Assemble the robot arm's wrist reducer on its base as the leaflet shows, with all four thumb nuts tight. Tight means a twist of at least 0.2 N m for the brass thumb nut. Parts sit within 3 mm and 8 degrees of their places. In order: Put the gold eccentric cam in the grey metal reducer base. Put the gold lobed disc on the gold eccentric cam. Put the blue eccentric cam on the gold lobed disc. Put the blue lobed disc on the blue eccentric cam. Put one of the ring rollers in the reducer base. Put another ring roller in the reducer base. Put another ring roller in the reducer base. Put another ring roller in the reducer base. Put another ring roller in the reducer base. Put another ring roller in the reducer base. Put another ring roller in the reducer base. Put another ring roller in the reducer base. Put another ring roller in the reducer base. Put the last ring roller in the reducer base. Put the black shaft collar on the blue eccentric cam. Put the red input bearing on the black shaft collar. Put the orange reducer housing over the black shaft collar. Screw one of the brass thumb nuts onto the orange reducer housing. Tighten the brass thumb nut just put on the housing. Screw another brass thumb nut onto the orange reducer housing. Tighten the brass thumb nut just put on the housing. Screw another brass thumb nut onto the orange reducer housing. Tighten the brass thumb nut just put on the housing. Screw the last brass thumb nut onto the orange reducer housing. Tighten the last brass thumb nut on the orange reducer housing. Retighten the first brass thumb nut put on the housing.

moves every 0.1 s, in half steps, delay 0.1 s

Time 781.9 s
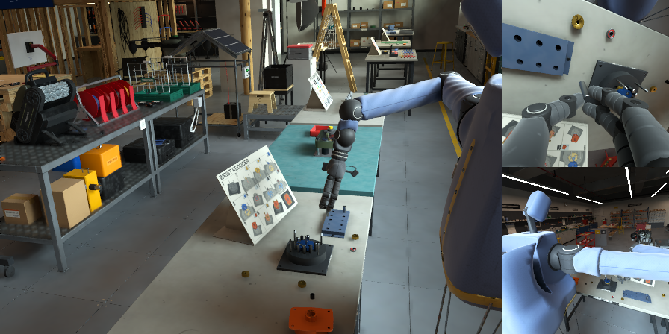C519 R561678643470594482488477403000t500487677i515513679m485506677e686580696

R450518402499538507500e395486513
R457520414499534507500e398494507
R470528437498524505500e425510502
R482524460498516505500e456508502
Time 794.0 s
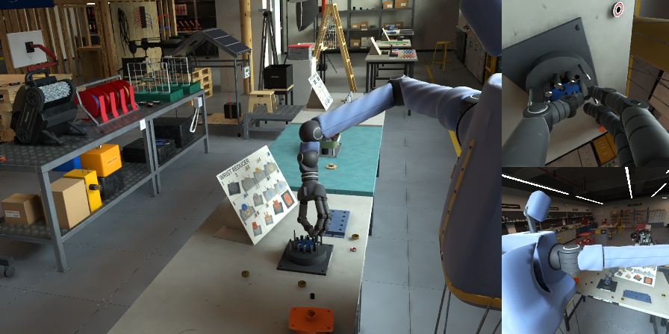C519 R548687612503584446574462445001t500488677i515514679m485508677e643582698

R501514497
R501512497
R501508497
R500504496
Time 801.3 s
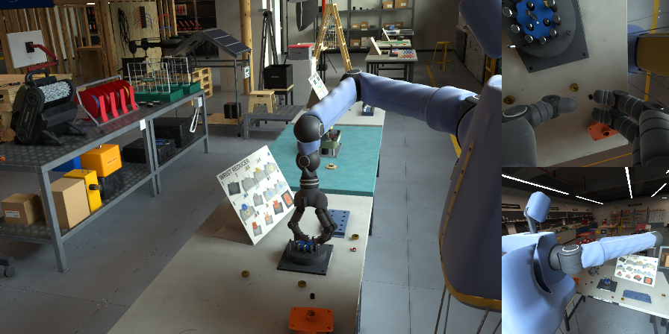C519 R541678574502598478583486446021t500476659i515520660m485520660e596573683

R496512462508496503500t500502500i500501500m500501500e449498470
R497514463510496502500e448504468
R495514464510498502500i500501501e448506468
R498516465509498500500e449496465
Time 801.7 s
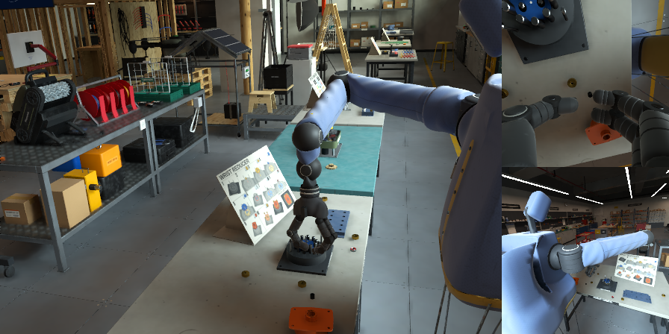C519 R540683566501599484584490447019t500478658i515520660m485520660e583572676

R495514464508496503500e448474459
R498522465510496502500e446480456
R495516469508498503500e453486461
R497518468507498501500e455504460
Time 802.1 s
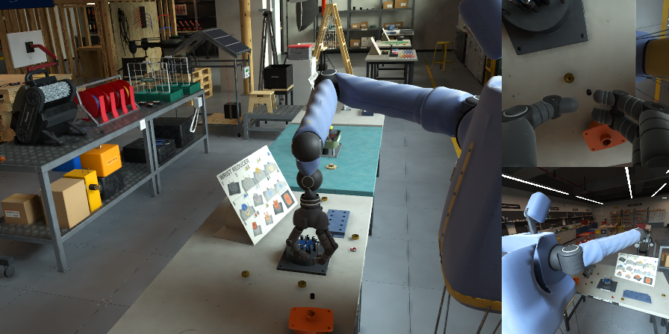C519 R539686560501600491585495448019t500478659i515520660m485520660e570569666

R499522471507498501500e460510466
R498524474507498501500e464518464
R496518475505498502500e469506469
R500520478504498500500e472500472
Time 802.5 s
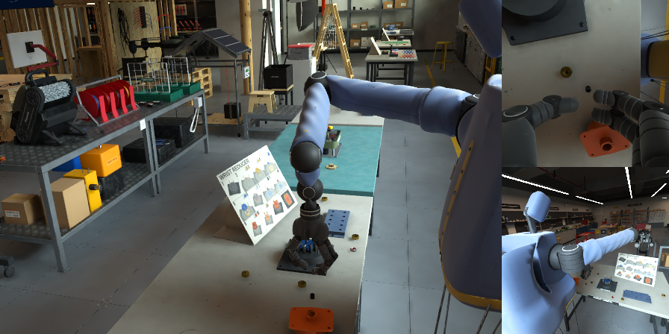C519 R538691555500600495586497449019t500478659i515520660m485520660e560570658

R499516480504498500500e473490469
R501520484504498500500e477492471
R500518487e484494481
R499514489501500502500
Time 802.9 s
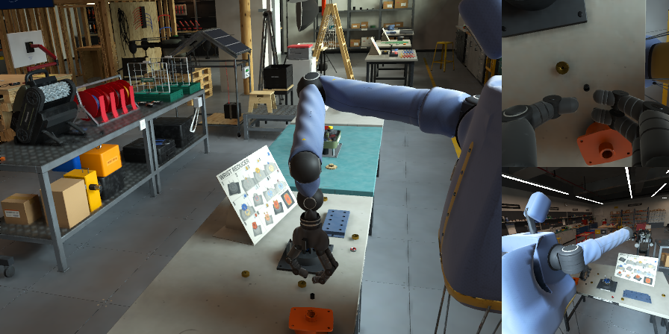C519 R538696551501600499587499450019t500478659i515520660m485520660e554569650

R502514495
R500512496
R500510496503498501500
R502510495
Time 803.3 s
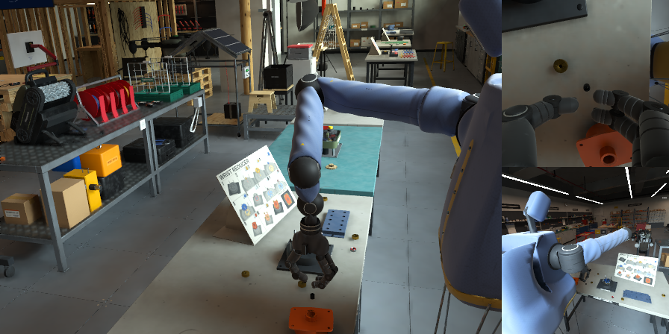C519 R537699550500600499587499450019t500478659i515520660m485520660e552570648

R502506495500500500500
hold
hold
hold
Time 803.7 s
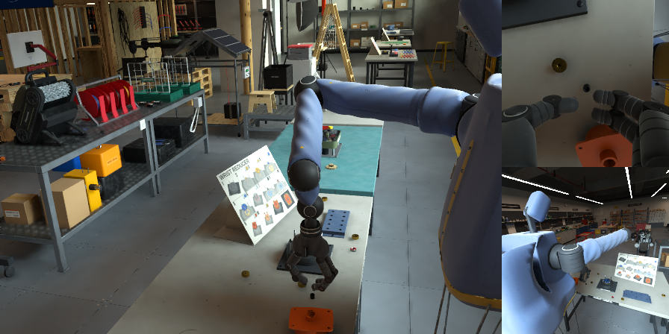C519 R538701550500600500587500451019t500478659i515520660m485520660e551571647

R504514498
R504530500
R504538500503500501500
R504538500
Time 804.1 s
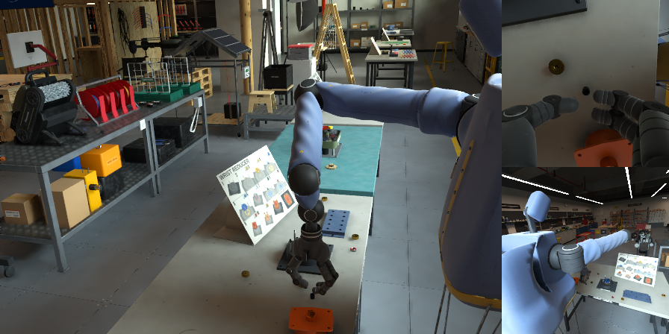C519 R538705550500600500587500451019t500478659i515520660m485520660e551574647

R503528496
R501516497e502512504
R501514497e502510504
R502516499e503512505
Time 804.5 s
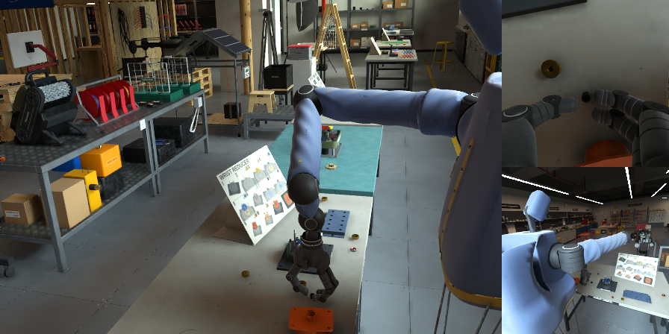C519 R538711550500600500587500451019t500478659i515520660m485520660e550579646

R502516499
R499506498
R501502497
R501504497
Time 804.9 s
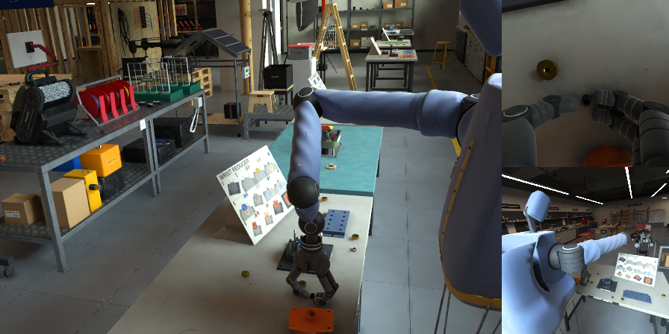C519 R538714550500600500587500451019t500478659i515520660m485520660e549581646

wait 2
Rt500505501i500496501m500496501
hold
R502504499t500504500i500496500
Rt500503500i500495500m500496500
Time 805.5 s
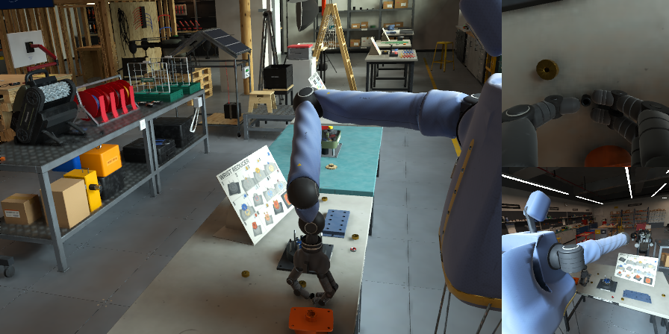C519 R538714550500600500587500451013t500482659i515517660m485517660e549581646

R502504499500500500500t500503500i500495500m500496500
Rm500496501
Rt500498501i500501501m500496501
Rm500496500
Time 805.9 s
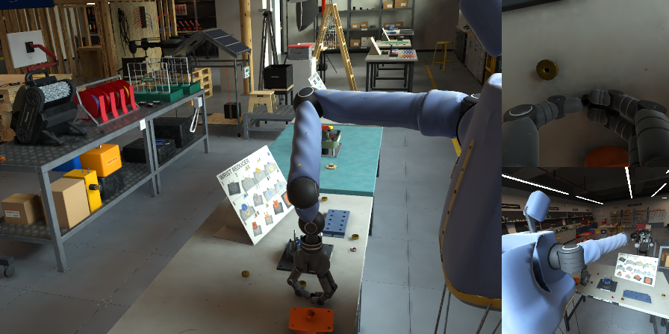C519 R538714550500600500587500451006t500485658i515514660m485513659e549581646

Rm500496500
Rt500500501i500501501m500499501
Rt500501500i500499500m500501501
hold
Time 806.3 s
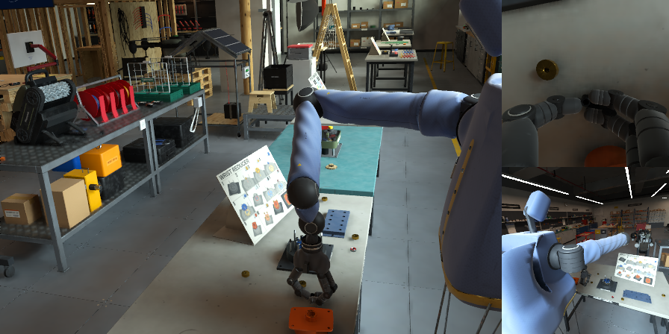C519 R538714550500600500587500451005t500484658i515514659m485509659e549581646

Rt500502499
Rt500502500
hold
hold
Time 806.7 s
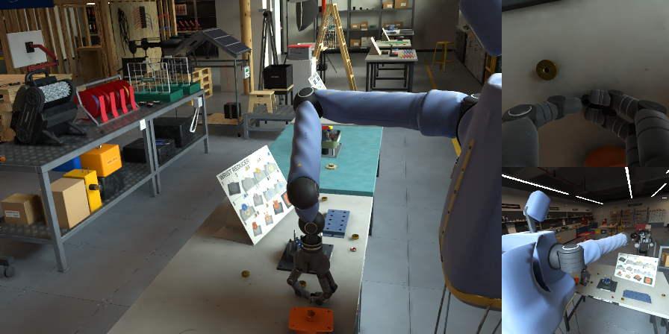C519 R538714550500600500587500451004t500485658i515514659m485509659e549581646

R502502499
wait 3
R502494499
R502486499
R501482497i500497500m500499500
R503480496i500497499
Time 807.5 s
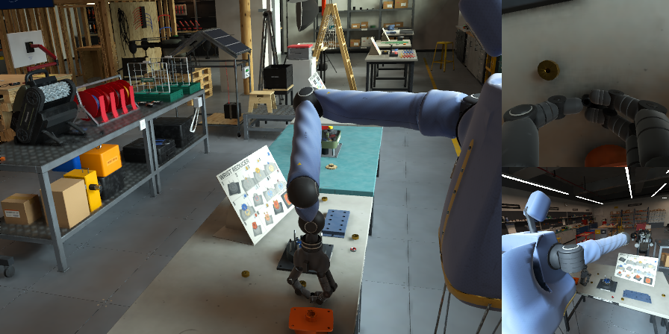C519 R538713550500600500587500451005t500485658i515514660m485510660e550580646

R503478496
R501478497i500497499
R501480497
R501482497
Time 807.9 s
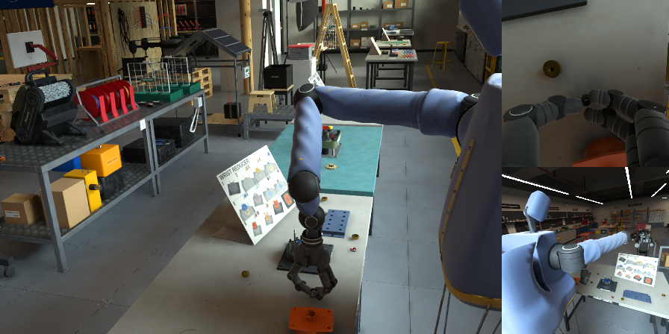C519 R538709550500600500587500451004t500485658i515514660m485509660e550577647

R501486497
hold
hold
hold
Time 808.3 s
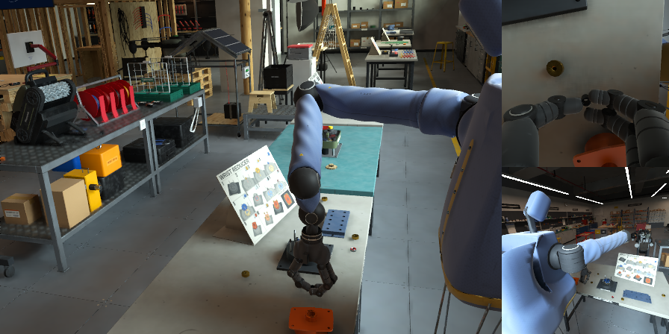C519 R538706550500600500587500451004t500485658i515514660m485509660e550576647

R501478502500504500500
R501454511499508498500e519466520
R502438535500520496500e538454539
R502436562500536491500e559456560
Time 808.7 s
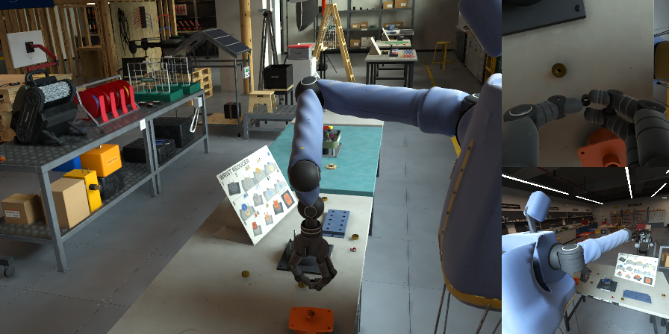C519 R538702551500600500586500448004t500485658i515514660m485509660e552572648

R500442588500550487500e580464578
R497452605499560485500e592472584
R498466615503568483500e596484584
R500476619506570481500e586492568
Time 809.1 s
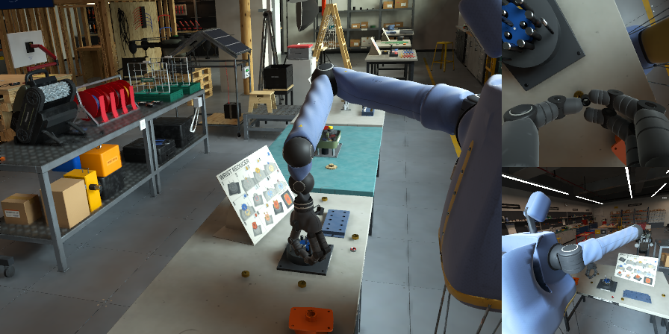C519 R538689572509600497558492419004t500485658i515514660m485509660e567563663

R500486619508568480500e577486555
R496490616509566482500e561466536
R498502606511562481500e548478529
R500508592512554483500
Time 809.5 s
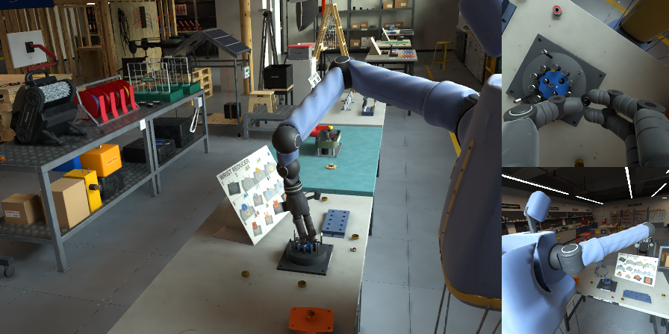C519 R538687598521598494510492401004t500485658i515513660m485509660e584559675

R501516569510538488500
R498516546507526492500
R501510520
R502502504504502498500
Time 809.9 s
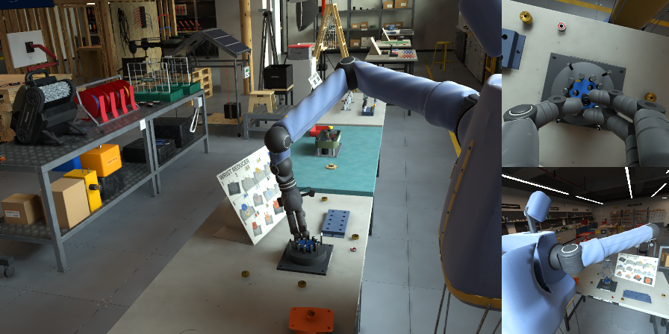C519 R538690612528596492483497402004t500485658i515513660m485509660e591560679

hold
hold
R502502495503500501500
R504508494
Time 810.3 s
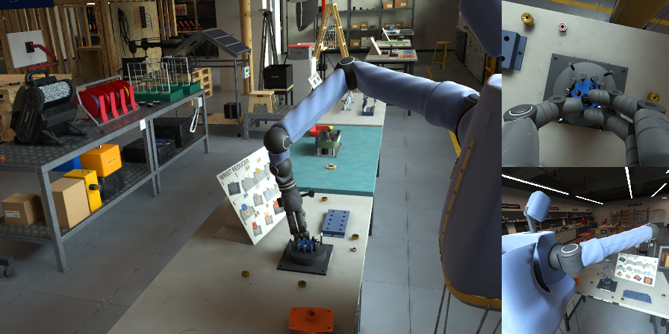C519 R538691612528596493483498401004t500485658i515513660m485509660e590561679

R502508495503498501500
R501504497
R501500497500500500500
R503500496
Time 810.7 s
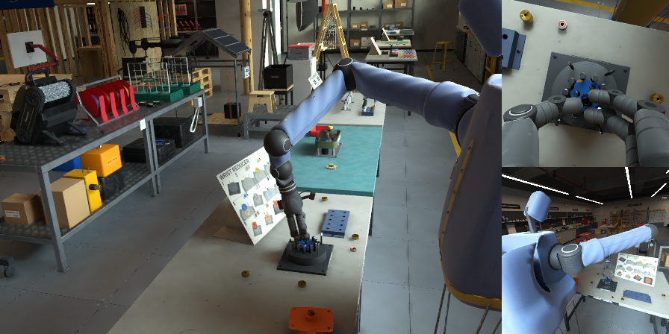C519 R538693611528596495484500401004t500485659i515513660m485509660e589562678

hold
R502500499
R504498498
hold
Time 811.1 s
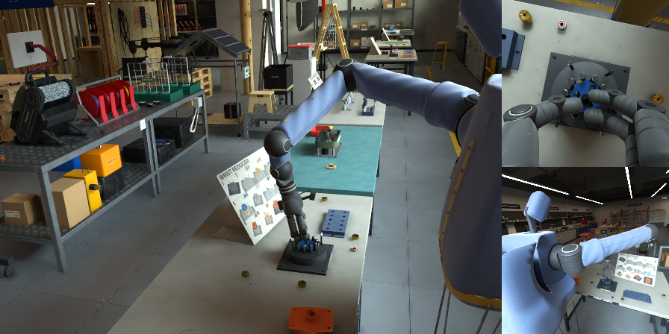C519 R539693611528596495484499401004t500485659i515514660m485509660e589562679

R503498496502500504500
R503498496501500506500
R503496496502500513500
R504496498504500521500
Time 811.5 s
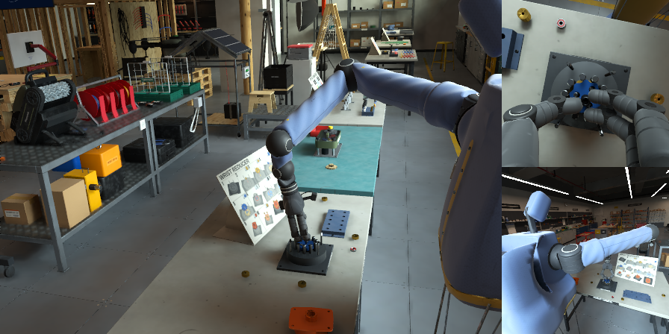C519 R539693611525597495483499401004t500485659i515513660m485509660e590562679

R505496497503500523500e542498521
R504496496503500523500
R503498496503500519500
R501500497503500514500
